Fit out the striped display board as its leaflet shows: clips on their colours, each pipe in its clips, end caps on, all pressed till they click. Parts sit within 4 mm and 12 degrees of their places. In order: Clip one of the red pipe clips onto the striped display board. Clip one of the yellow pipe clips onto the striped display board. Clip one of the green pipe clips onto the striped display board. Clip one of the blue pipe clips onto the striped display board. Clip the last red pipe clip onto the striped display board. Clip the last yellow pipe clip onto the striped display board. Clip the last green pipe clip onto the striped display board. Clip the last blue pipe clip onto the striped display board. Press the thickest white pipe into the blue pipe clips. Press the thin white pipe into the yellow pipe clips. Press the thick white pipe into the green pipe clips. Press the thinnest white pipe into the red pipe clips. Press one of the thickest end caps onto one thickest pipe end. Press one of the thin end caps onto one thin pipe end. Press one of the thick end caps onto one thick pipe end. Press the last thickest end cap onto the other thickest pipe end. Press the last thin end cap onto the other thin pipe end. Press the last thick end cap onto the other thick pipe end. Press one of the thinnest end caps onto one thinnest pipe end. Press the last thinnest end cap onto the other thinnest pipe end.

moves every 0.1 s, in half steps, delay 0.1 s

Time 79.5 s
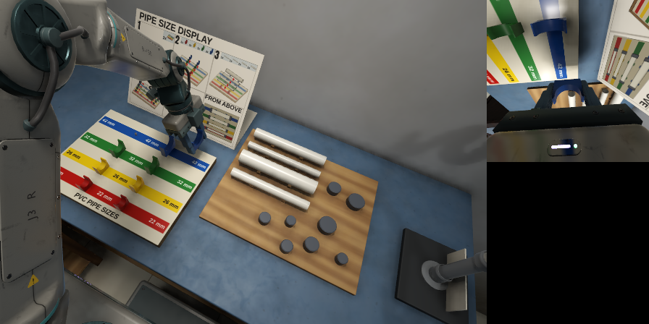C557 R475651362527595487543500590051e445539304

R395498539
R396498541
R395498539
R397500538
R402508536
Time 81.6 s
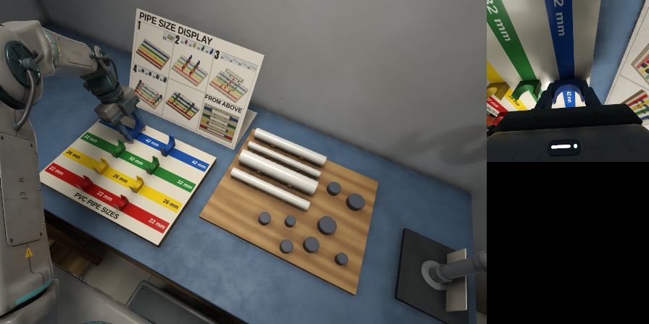C557 R431666378526596487543501590051e426559315

R500520500
R500520500
R500518500
R500506500
R500496500
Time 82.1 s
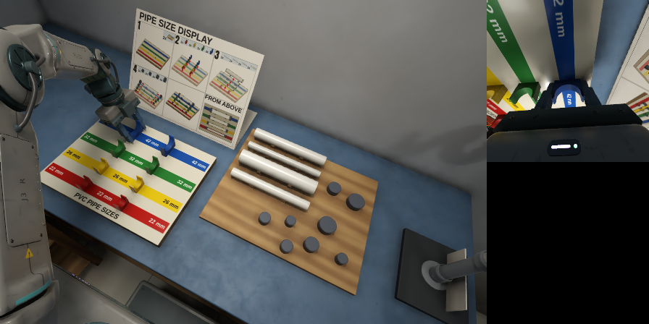C557 R431667378527596487543500590051e426560315

R500494500
hold
hold
R500498500
hold
R500498500500500500500
hold
R500500500
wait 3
R500500500500500500510
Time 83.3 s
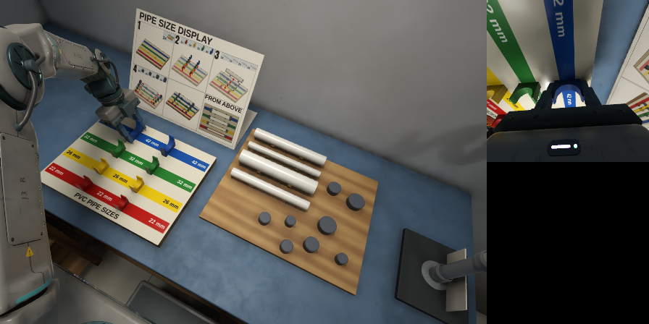C557 R431667378527596487543500590051e426559315

hold
hold
hold
R502494499
R500472500
R502444499
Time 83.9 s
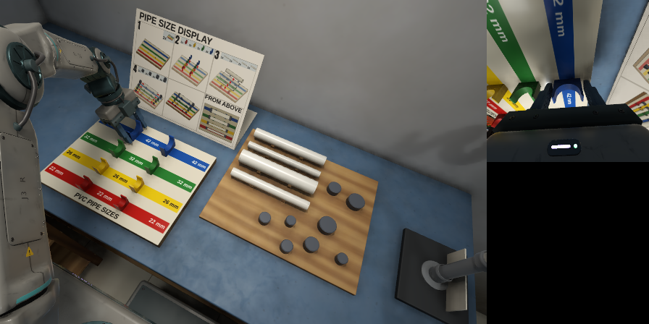C557 R431665378527595487543500590061e426558315

R510422498
R527416493501500502500
R556436488502500506500
R581464482501500508494
R596488480501500508500
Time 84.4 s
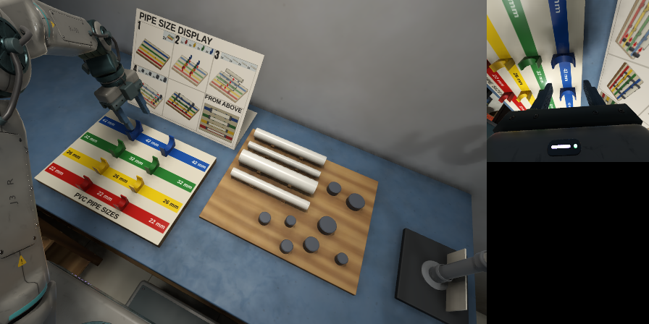C557 R442648376523597488543501590055e435545308

R601500478503500507500
R603506477506502508500
R603506477506502508500
R603506477504500509500
R603506477504500509500
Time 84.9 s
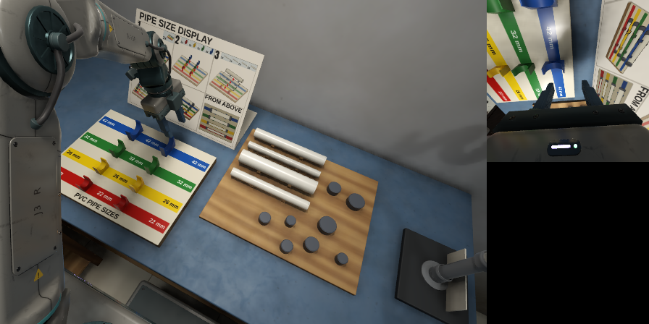C557 R467649371516598492544500590055e448540305

R605506476504500509500
R603506477503500507500e558498489
R601506478505500507500e557500487
R603506477506500508500e566504486
R605506476504500509500
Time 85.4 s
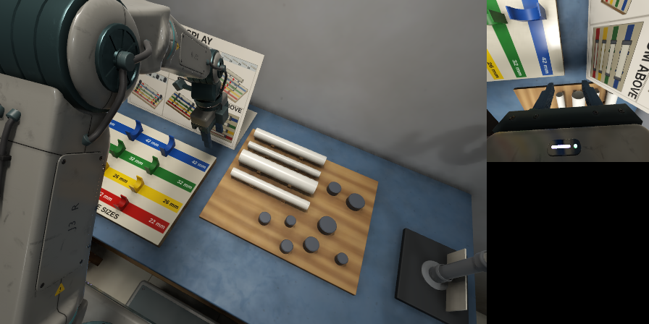C557 R497651364508600496544500590055e469539300

R603506477504500509500
R595506478506500508500
R587504479505500507500
R565502484502500506500
R540502492
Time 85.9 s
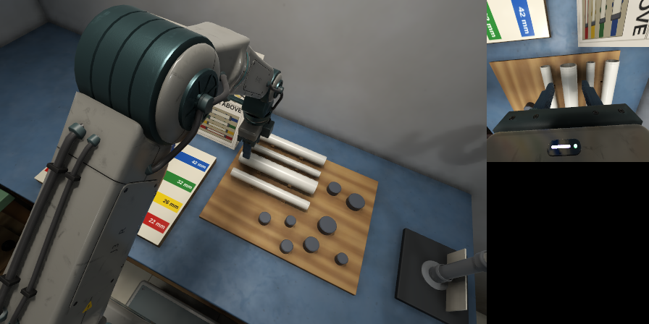C557 R521652358500600499543500590055e485542296

R518500497
R506500498
hold
hold
R516502491
R534506482
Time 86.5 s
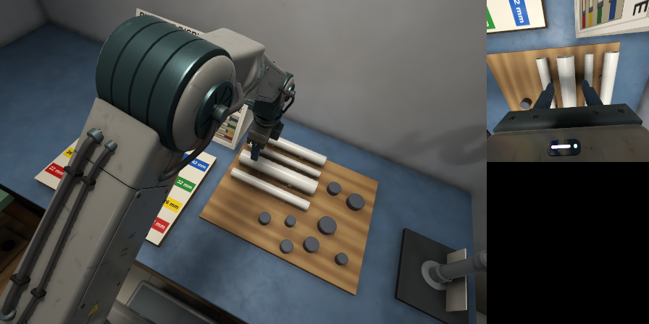C557 R524652358500600500543500590055e487543296

R555510471
R564516467
R555530471
R539544479
R520552490
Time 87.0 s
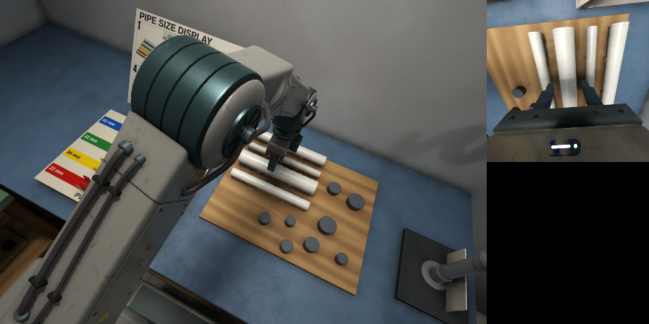C557 R537656351500600500543500590055e495546293

R507552497
R500542500
R500528500
R500512500
hold
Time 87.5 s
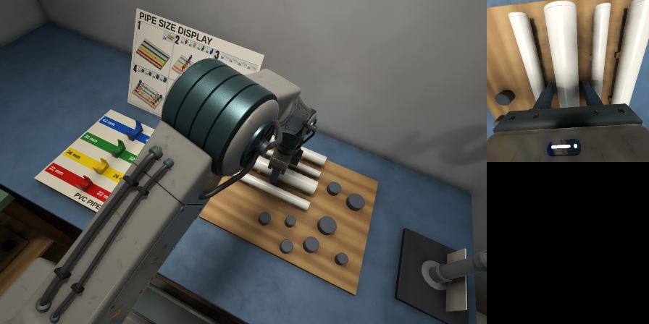C557 R539668350500600500543500590055e499553296

hold
R500500500500500500460
R500500500500500500460
R500500500500500500460
hold
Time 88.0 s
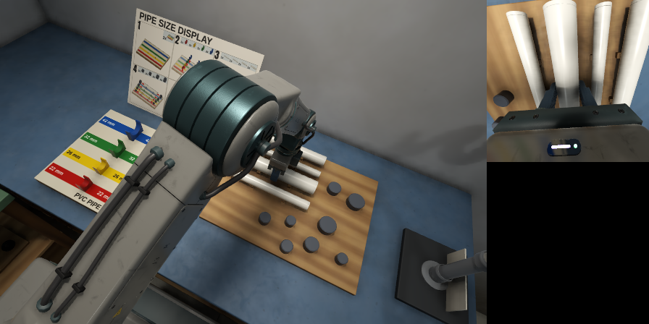C557 R539668350500600500544500590041e499553296

R499496498
R497476499
R494452500
R474436506
R449434512e456454492
R420452520e444458501
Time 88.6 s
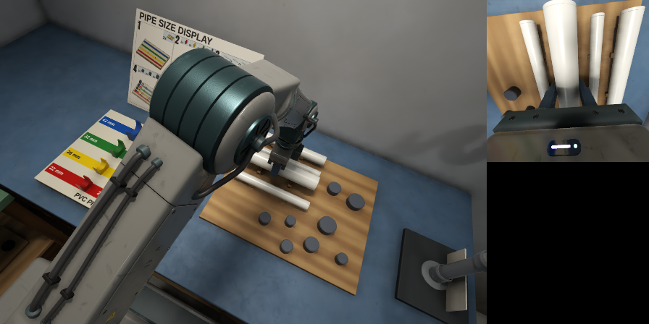C557 R535658351500600500544500590041e493545293

R401476523e442466507
R394490527e444474510
R392492527e446478510
R391492525e445480508
R391492525501500502500e445484508
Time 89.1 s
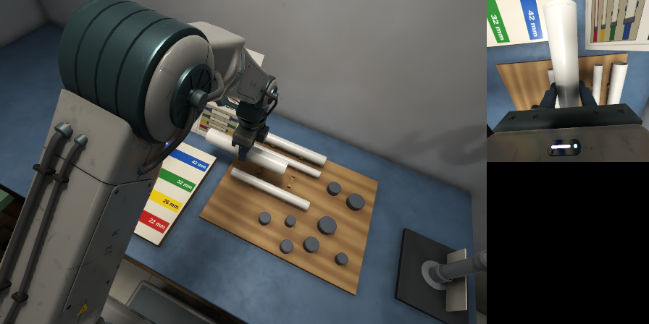C557 R508652357500600500543500590041e477538296

R391492525
R393492525
R393492525
R391490525
R391490525
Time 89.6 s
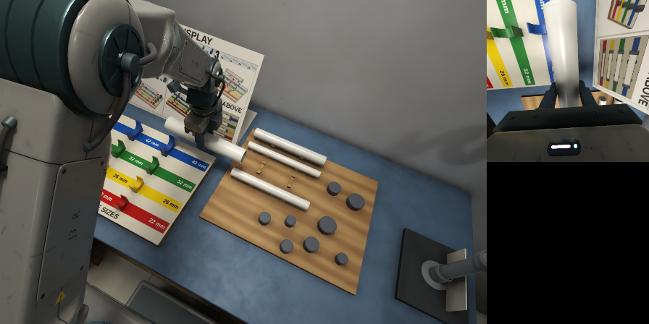C557 R482651363500600500544500590041e466535298

R394492527
R394492527
R395494524
R409500520
R431512516
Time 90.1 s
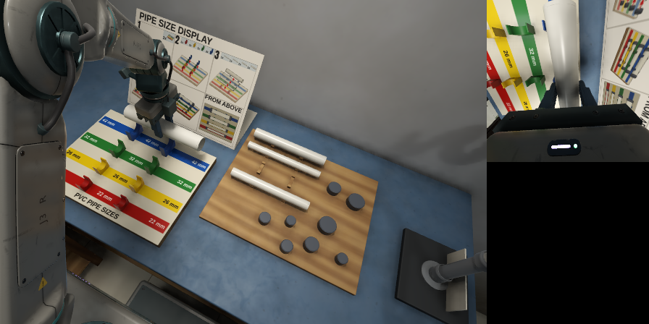C557 R451648370500600500544500590041e450536301

R461524510
R484530504
R496520502
R500508500
hold
